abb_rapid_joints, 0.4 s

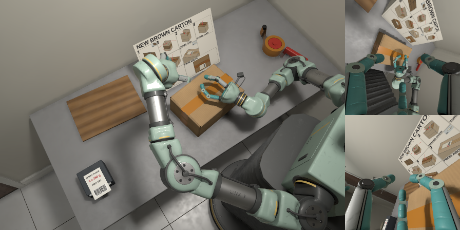R joints 45 34 -83 123 -14 -95 -65, 554 -97 230, 99 10 4, 4 -1 -100, 37, tips 0 -27 146, 23 13 146, -23 13 147. L joints 107 26 -87 66 -88 95 -27, 612 68 426, 9 -54 -84, 73 -53 42, 88, tips 0 52 146, 45 -26 147, -45 -26 147. Torso joints 421. Base. Camera 299 476 1252, 24 -32 -92, -79 -61 0
T_ROB_R: MoveAbsJ [45.3,34.0,-83.0,123.1,-14.5,-95.1,-65.3], vmax, fine, tool0;
T_ROB_R: g_MoveTo 36.9;
T_ROB_R: Set_thumb [0.0,-26.6,146.5];
T_ROB_R: Set_index [22.8,13.1,146.4];
T_ROB_R: Set_middle [-22.9,13.1,146.5];
T_ROB_L: MoveAbsJ [107.2,25.9,-87.3,65.6,-88.0,95.1,-27.5], vmax, fine, tool0;
T_ROB_L: g_MoveTo 88.3;
T_ROB_L: Set_thumb [0.0,52.4,146.5];
T_ROB_L: Set_index [45.2,-26.2,146.7];
T_ROB_L: Set_middle [-44.9,-25.8,146.6];
Set_torso [421.0];
Set_base [0.0,0.0,0.0];

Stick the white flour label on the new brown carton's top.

T_ROB_R: MoveAbsJ [38.3,-3.5,-65.0,98.6,-5.9,-125.3,-67.4], vmax, fine, tool0;
T_ROB_R: Set_thumb [0.0,-26.8,146.5];
T_ROB_R: Set_index [22.6,13.6,146.3];
T_ROB_R: Set_middle [-22.7,13.3,146.2];
T_ROB_L: MoveAbsJ [107.2,25.9,-87.3,65.7,-88.0,95.1,-27.4], vmax, fine, tool0;
T_ROB_L: g_MoveTo 88.9;
T_ROB_L: Set_thumb [0.0,52.8,146.4];
T_ROB_L: Set_index [45.5,-26.3,146.7];
T_ROB_L: Set_middle [-45.2,-25.9,146.6];
Set_base [-0.1,0.0,0.0];
